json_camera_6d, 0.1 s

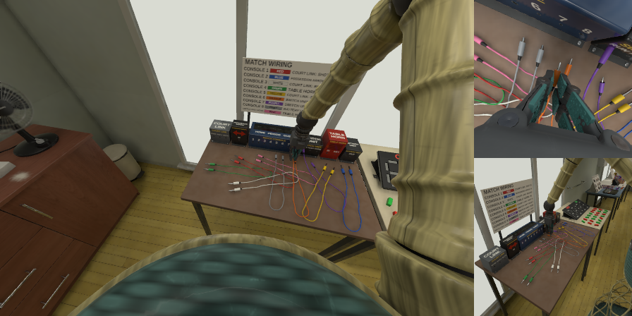R 305 -13 858, 0 67 74, 99 10 -10, 10. Base. Camera 697, 0 -67 -74
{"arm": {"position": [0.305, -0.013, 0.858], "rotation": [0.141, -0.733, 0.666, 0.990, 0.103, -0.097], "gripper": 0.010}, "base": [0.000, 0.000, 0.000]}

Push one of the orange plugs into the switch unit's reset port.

{"arm": {"position": [0.357, -0.020, 0.842], "rotation": [0.176, -0.723, 0.669, 0.984, 0.127, -0.121], "gripper": 0.000}, "base": [0.000, 0.000, 0.000]}
